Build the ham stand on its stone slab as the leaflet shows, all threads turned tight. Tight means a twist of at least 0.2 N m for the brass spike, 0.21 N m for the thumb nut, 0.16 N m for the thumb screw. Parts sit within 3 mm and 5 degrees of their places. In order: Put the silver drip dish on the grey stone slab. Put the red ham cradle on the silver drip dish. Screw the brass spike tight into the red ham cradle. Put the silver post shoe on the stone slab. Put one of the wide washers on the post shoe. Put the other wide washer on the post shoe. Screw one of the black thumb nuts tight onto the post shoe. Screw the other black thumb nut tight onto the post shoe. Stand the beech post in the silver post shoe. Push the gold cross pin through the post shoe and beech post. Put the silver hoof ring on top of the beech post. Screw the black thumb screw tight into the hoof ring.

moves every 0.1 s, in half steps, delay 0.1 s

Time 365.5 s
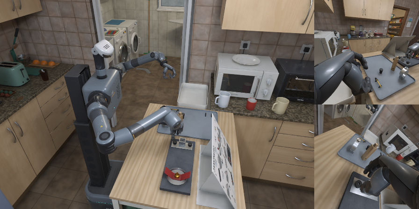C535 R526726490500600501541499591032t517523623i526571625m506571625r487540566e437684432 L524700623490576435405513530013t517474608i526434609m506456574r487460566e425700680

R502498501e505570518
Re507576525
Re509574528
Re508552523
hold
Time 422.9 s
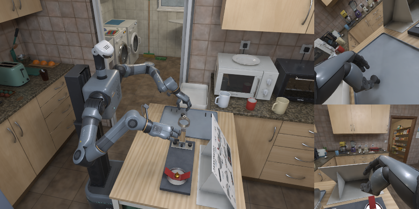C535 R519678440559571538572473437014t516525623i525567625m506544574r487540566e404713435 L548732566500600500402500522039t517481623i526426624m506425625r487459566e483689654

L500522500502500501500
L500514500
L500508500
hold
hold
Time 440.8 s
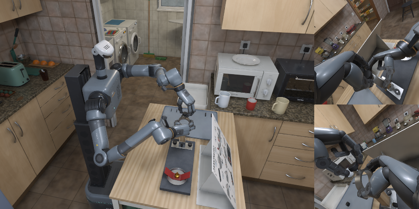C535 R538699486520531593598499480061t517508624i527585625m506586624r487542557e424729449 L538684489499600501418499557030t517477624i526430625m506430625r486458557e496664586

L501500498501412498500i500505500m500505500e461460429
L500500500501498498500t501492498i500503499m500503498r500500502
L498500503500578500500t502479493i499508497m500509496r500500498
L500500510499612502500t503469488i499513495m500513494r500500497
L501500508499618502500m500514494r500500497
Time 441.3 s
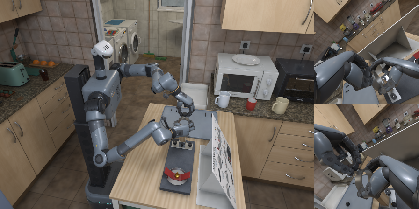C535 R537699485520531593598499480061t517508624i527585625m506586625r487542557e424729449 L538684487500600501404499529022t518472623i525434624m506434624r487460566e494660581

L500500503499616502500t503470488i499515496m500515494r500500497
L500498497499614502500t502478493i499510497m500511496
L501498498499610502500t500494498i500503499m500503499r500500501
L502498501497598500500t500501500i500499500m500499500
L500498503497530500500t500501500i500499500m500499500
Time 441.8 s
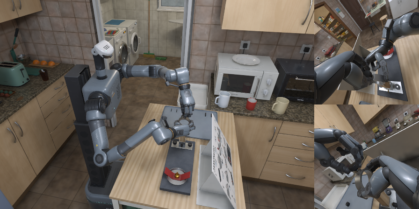C535 R538699486520531593598499480061t517508624i527585625m506586625r487542557e424729449 L538684489499600502477498597021t518471623i525434624m506434624r487460562e497666587

L498500499500448500500t500501500i500498500m500498500
L497500500500402500500t500502500i500498500m500498500e512494542
L496500499500392500500i500498500m500498500
L498500496500388500500
L500500493500384500500t499500500m500500501r500500503
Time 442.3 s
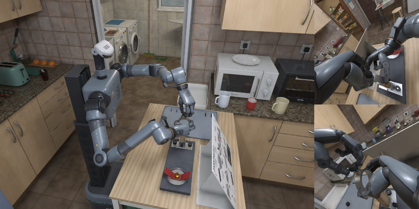C535 R537699486520531593598499480061t517508624i527585625m506586625r487542557e424729449 L538684489499600501442499581028t518475623i526431624m506430624r487460564e498664590

L502500494500382500500t499496500i500504500m500505500e470468431
L501500496501384498500
L500498500501444498500t500501500i500504500m500505499
L497500500500536500500t501493499
L501500506499596502500t502481495i499507498m500508497r500500497e536520578
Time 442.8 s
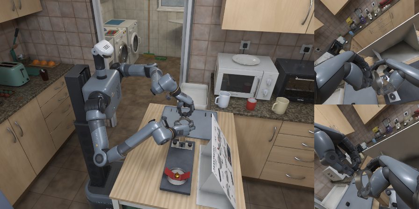C535 R537699486520531593598499480061t517508624i527585625m506586625r487542557e424729449 L538684487500600501400500504025t516475624i525433624m506434625r487460567e491658575

L500500510499616502500t503470489i499512496m500512495
L498500506499618502500t503467487i499515495m500515494r500500497
L497500498499614502500t503469488i499516495m500516493r500500497
L498500496499600502500t501484495i499508498m500508497r500500499
L500500500499578502500t500501500i500500501m500501500r500500501
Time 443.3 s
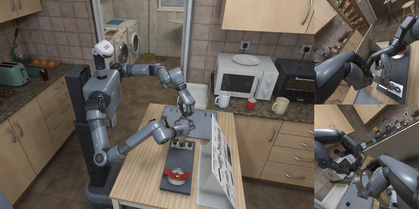C535 R538699486520531593598499480061t517508624i527585625m506586625r487542557e424729449 L538684489500600501448499585020t517471623i525434624m506435624r487460563e498665590

L500500503497550500500t500501500i500499500m500499500r500500502
L499500502498522499500t500502500i500498500m500498500
L500500500500506500500t500501500m500498500
Lt500502500i500497500m500497500
Lt500503500i500498500
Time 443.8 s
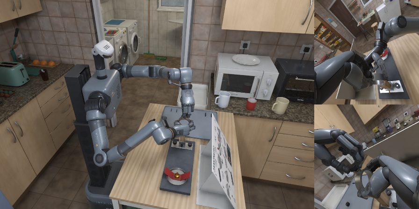C535 R538699486520531593598499480061t517508624i527585625m506586625r487542557e424729449 L538684489500600500486500599026t517474623i525432625m506432625r487460564e497666587

Lt500502500
L499500502502476501500m500499500r500500501e502492514
L500498500503436500500t500501500i500499500m500499500r500500502
L500498500501408498500
L498498499498400499500
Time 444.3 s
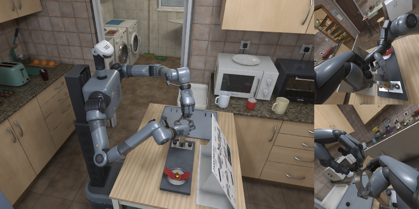C535 R538699486520531593598499480061t517508624i527585625m506586625r487542557e424729449 L538684489499600501464499593031t517477623i526429625m506429625r487460565e497664589

L500500497500400500500r500500501
L501500496500398500500
L501500496501398498500t500495500i499505500m500505500
L501498496501398498500e459472415
L500498500501446498500i499506500m500505500
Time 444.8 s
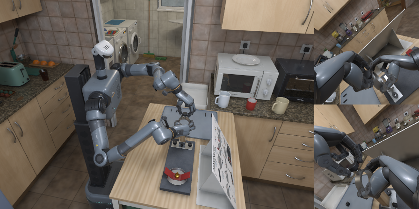C535 R538699486520531593598499480061t517508624i527585625m506586625r487542557e424729449 L538684488499600500404499527030t517476623i526430625m506430625r487460566e494659581

L499500502500532500500i500502499m500501499
L500502507500594503500t501485496i499507498m500507497r500500498
L500502510499616502500t502473491i499512496m500512495r500500497
L501500506499618502500t503468487i499516495m500515494e521526561
L498500499499616502500r500500497
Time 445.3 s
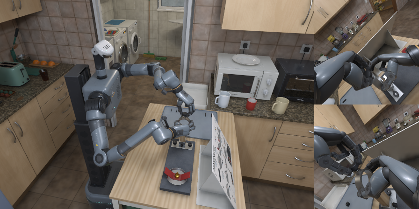C535 R538699486520531593598499480061t517508624i527585625m506586625r487542557e424729449 L538684489499600501416499554021t517472623i525434624m506434624r487460565e496661586

L500500497499614502500t502482495i499510498m500509497r500500499
L502500501499610502500t500499500i500501500m500501500r500500501
L502500504497582500500t500501500i500499500m500499500r500500502
L500500500497504500500t499502500i500498500m500498500
L498500499500430500500t499502500i500498500m500498500
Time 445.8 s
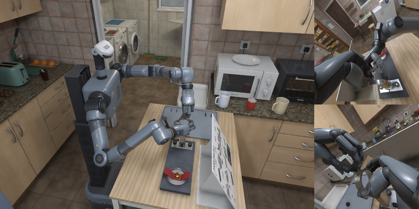C535 R538699486520531593598499480061t517508624i527585625m506586625r487542557e424729449 L538684489500600501496499600023t518473624i525433625m506433625r487460564e496664585

L497500500500398500500t500502500i500498500m500498500
L497500498500390500500t500502500i500498500m500498500e499474509
L499500494500386500500
L500500493500384500500t500498500i500503500m500502500r500500502
L501500496500382500500t500495500i499506500m500505500
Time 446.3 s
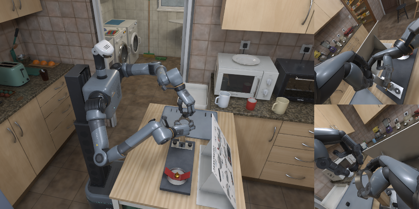C535 R538699486520531593598499480061t517508624i527585625m506586625r487542557e424729449 L538684489499600501422499562029t517476623i526430625m506430625r487460564e497661588

L502498497501392498500m500505500e454474412
L500498500501470498500i500502499m500501499
L497500500500560500500t503483495i499507497m500506497r500500498
L500502507499606502500t504472490i499513496m500512495r500500497
L502500511499616502500t503470488i499515495m500513495e530526572
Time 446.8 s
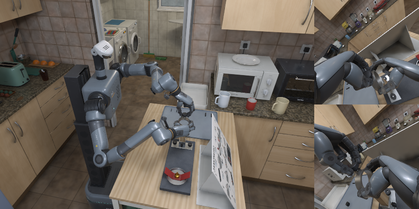C535 R537699485520531593598499480061t517508624i527585625m506586625r487542557e424729449 L538684487500600501403499523022t517473624i525434624m506434624r487460566e493658580

L499500504499618502500t503470488i499516495r500500497e518524547
L497500498499614502500t502475491i499514496m500511496
L500498497499610502500t501489497i500506498m500505498r500500499
L504498501499606502500t500501500i500499500m500500499r500500502
L502498501499558502500t500501500i500499500m500499500
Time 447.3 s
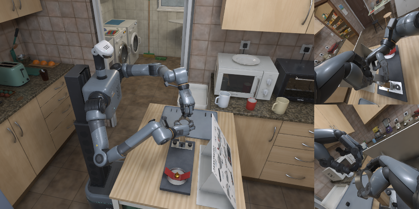C535 R537699486520531593598499480061t517508624i527585625m506586625r487542557e424729449 L538684489500600502471499596021t517471623i525434624m506434624r487460562e497664589

L497500500499474502500t500502500i500499500m500498500
L496500499500414500500t500502500i500498500m500498500
L497500500500394500500t500502500i500497500m500497500
L498498499498388499500m500498500e496470502
L499500494500386500500t500502500m500499500
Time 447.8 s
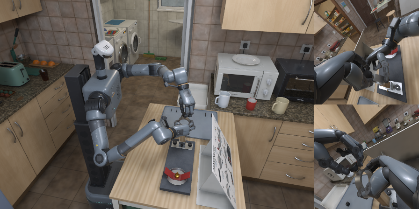C535 R537699486520531593598499480061t517508624i527585625m506586625r487542557e424729449 L538684489499600501448499586028t518475623i526430625m506431624r487459564e497663590

L500500493500384500500t499496500i500504500m500503501r500500503
L502500494500382500500
L501498498501410498500i500505500m500504500e462478422
L500500500501498498500t501498500i500501500m500501500
L499500504500578500500t502485496i500506498m500506497r500500498
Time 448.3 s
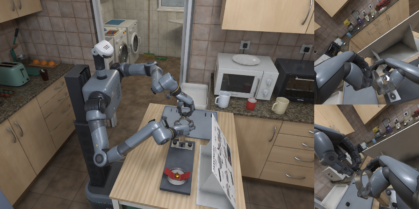C535 R538699486520531593598499480061t517508624i527585625m506586625r487542557e424729449 L538684488499600500400499503025t516474624i525433625m506433625r487460567e490656576

L500500510499612502500t503472490i499512496m500512495r500500497
L500500510499618502500t503468487i499515495m500514494r500500497e526524567
L499500502499616502500i499515495m500514494r500500497
L498498496499610502500t502477492i499512497m500511496
L500498497497588500500t500494498i500503499m500503499r500500501
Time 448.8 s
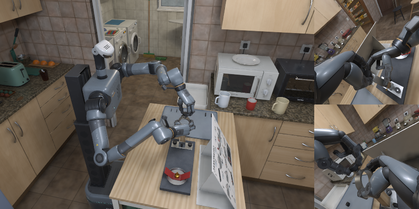C535 R538699487520531593598499480061t517508624i527585625m506586625r487542557e424729449 L538684489500600501440499580020t517470623i525434624m506434624r487459563e497661591

L502498501497564500500t500501500i500499500m500499500
L500500503499534502500t500502500i500499500m500499500
Lt500502500i500498500m500498500
Lt500502500i500498500m500498500
L500498500500500500500i500498500m500497500
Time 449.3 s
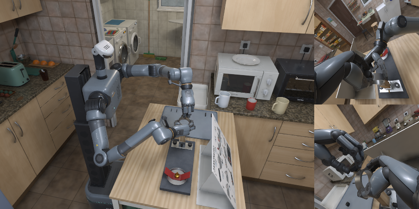C535 R538699486520531593598499480061t517508624i527585625m506586625r487542557e424729449 L538684489499600500485499599025t518474623i525432624m506432624r487459564e497664587

Li500499500m500499500
L500500500500490500500t499502500i500499500m500499500r500500501
L500500500500454500500t499503500r500500502
L498500499500418500500i500499500
L498498499500402500500
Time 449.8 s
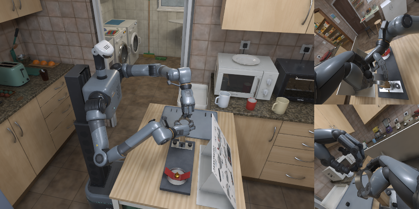C535 R538699486520531593598499480061t517508624i527585625m506586625r487542557e424729449 L538684489499600501471499596030t517476623i526430624m506429624r487459565e497664589

L500500497500398500500r500500501e490468486
L501500496501398498500m500499500
L501500496501398498500t500497500i500502500m500503500
L501500496500398500500t500496500i500504500m500504500
L501500498500418500500t500496500m500504500
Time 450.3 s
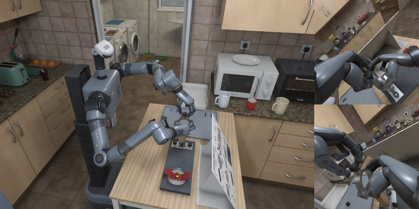C535 R538699486520531593598499480061t517508624i527585625m506586625r487542557e424729449 L538684488499600500406499533031t517477623i526430624m506430624r487459567e494657583

L500500500501498498500t500501500i500504500m500504500e498494496
L498500503500576500500t501500500i500499500m500499500e530506565
L499502509500612503500t501487497i500505499m500505498r500500498
L500500510499618502500t502473492i499511497m500511496r500500497
L500500503499616502500t503468488i499516495m500515494
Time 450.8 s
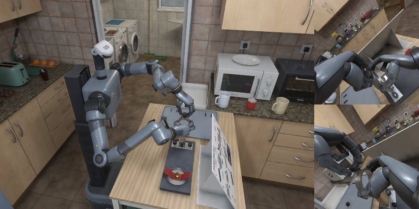C535 R537699486520531593598499480061t517508624i527585625m506586625r487542557e424729449 L538684488499600501411499546024t517473623i525433624m506434624r487459566e495657586

L500500497499614502500t502477492i499512497m500511496
L500500497497610500500t501493498i500504499m500504499r500500501
L502498501497604500500t500502500i500499500m500499500
L500500503497544500500t500502500i500498500m500498500
L498500499499462502500t499502500i500498500m500498500e507494529
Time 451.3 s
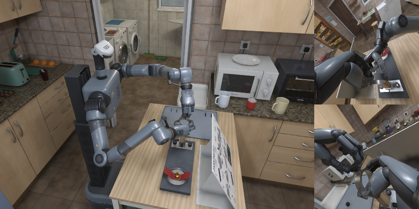C535 R538699486520531593598499480061t517508624i527585625m506586625r487542557e424729449 L538684489500600501493499600023t518472623i525433625m506434624r487459565e496663585

L497498500500410500500t499502500i500498500m500498500
L497500500500394500500t500502500
L497500498500388500500t500501500i500499500m500499500
L499500494500386500500t500501500i500499500m500498500r500500501
L500500493500384500500t499497500i500504500m500504500r500500502e473466437
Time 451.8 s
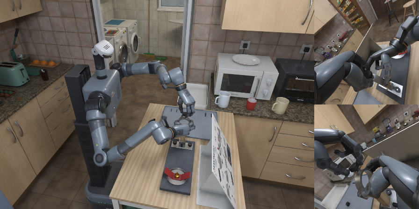C535 R538699487520531593598499480061t516508624i527585625m506586625r487542557e424729449 L538684489499600501430499571028t517475623i526430625m506431624r487459565e497659590

L503500495501382498500
L501498498501418498500t500497500i500505500
L497500500500508500500i500501500m500500499
L499500504500584500500t502484496i500507498m500506497r500500498e532512569
L500500510500612500500t503472490i499513495m500512495r500500497
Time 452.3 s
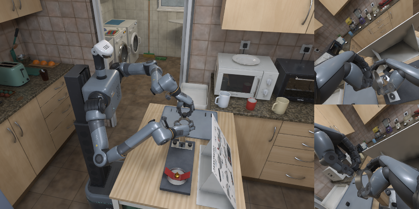C535 R537699485520531593598499480061t516508624i527585625m506586625r487542557e424729449 L538684487499600500401499512024t517474623i525433625m506434624r487459567e492655578

L500500507499616502500t503468487i499516494m500514494
L500500500499616502500t503469487i499517494m500515494r500500497
L500498497499612502500t502479493i499511497m500510497r500500499
L500498500499606502500t501495499i500503499m500502499r500500501
L500498503499596502500t500501500i500499500m500499500
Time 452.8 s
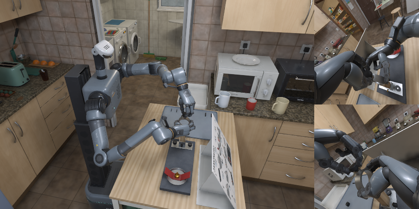C535 R538699486520531593598499480061t517508624i527585625m506586625r487542557e424729449 L538684489500600501460499592020t517471623i525434624m506435624r487459563e497662590

L499500502497528500500t500502500i500499500m500499500e498496486
L498500499500448500500t500502500i500498500m500498500
L497500500501406498500t500502500i500498500m500498500
L497500500500396500500
L500500497500392500500
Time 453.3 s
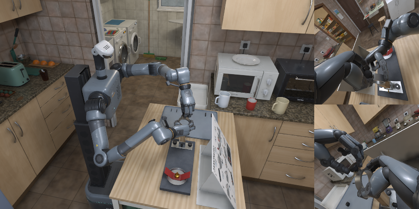C535 R538699486520531593598499480061t517508624i527585625m506586625r487542557e424730449 L538684489500600501461499592027t517474623i526431624m506432624r487459564e497661590

L499500494500388500500t500502500i500499500m500499500r500500501
L500500493501384498500t500496501i500504501m500503501r500500502e471468433
L502500497501382498500
L501498498501426498500i499505500m500504500
L498500499501518498500t501495499i500503499m500501499e505498518
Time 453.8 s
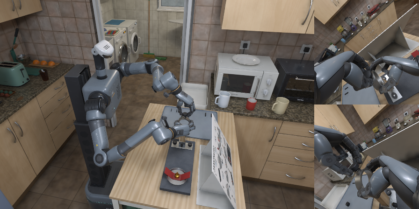C535 R538699486520531593598499480061t517508624i527585625m506586625r487542557e424729449 L538684488499600500401499513025t516474624i525433625m506433625r487459566e491654579

L499502504500588500500t502485495i499507497m500505497r500500498
L500502510499614502500t502477492i499510496m500508496r500500497
L501500508499616502500i499511497m500509497
L499498502499612502500t502472489i499515495m500512495r500500497
L498498496499602502500t502481494i499510497m500508497r500500499
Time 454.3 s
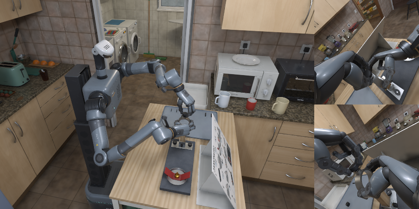C535 R538699487520531593598499480061t517508624i527585625m506586625r487542557e424729449 L538684489500600501428499569021t517471623i525434624m506434623r487459564e497658590

L498498499497582500500t501496499i500503499m500502499r500500501
L500498503497558500500t500501500i500499500m500499500e497504481
L500498503500530500500t500502500i500499500m500499500
Lt500502500i500498500m500498500
Lt500502500i500498500m500497500
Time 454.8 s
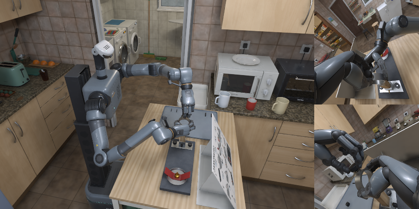C535 R538699486520531593598499480061t517508624i527585625m506586625r487542557e424729449 L538684489499600500485500599025t517474623i525432625m506433624r487459564e497662588

Lt500502500i500498500
L500500503500488500500t500502500
L502502501500450500500t500502500r500500502
Rt504535494i499481498r500501500 L500502500500414500500i500499500m500499500
L497500498500400500500m500499501
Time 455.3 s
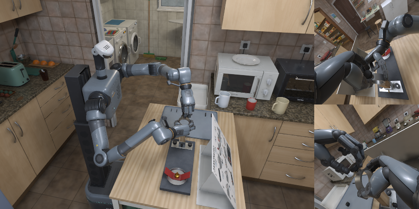C535 R538699486520531593598499480061t517508624i527585625m506586625r487542557e424729449 L538684489499600501470499595030t517476623i526430625m506430624r487459564e497661590

L498500496501398498500t500501500r500500501
L501500496501398498500e480464459
L501500496500398500500t500497500i500504500m500504500
L501498498500398500500t500496500i500505500m500505500
L500500500501424498500t500496500m500505500
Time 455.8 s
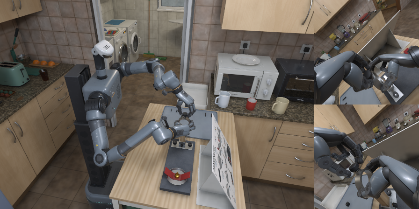C535 R538699486520531593598499480061t517508624i527585625m506586625r486543557e424729449 L538684488499600500405499532031t517477623i526430625m506430625r487459566e493654584

L498500499501506498500t500499500i500504500m500504500
L499500502502582501500t501492498i500503499m500504498e530510569
L500502510499612502500t502479494i499510497m500509496r500500497
L499500509499616502500t503468488i499515495m500514494
L498500503499614502500t503469488i499516495m500514494r500500497
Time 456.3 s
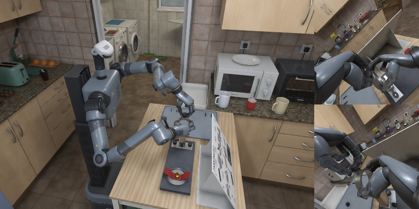C535 R538699486520531593598499480061t517507624i527585625m506586625r486543557e424729449 L538684488500600501412499548022t517473623i525434624m506435624r487459566e495655587

L498500496499608502500t502477492i499512496m500511496
L501500498499604502500t501493498i500504499m500504499r500500501
L502498501499600502500t500501500i500499500m500499500
L500500503498544499500t500502500i500499500m500499500e493496478
L497500500500462497500t500502500i500498500m500498500
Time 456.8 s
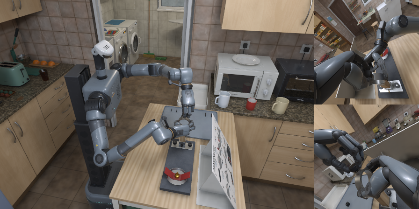C535 R538699486520531593598499480061t517507624i527585625m506585625r486543557e424729449 L538684489499600501493499600023t517473623i525433624m506434624r487459564e496662586

L496498502501412498500t500502500i500498500m500498500
L497500500500396500500i500498500m500498500
L500502497500392500500m500499499
L501502496500388500500
L501500496501386498500t500497500i500504500m500504500r500500502
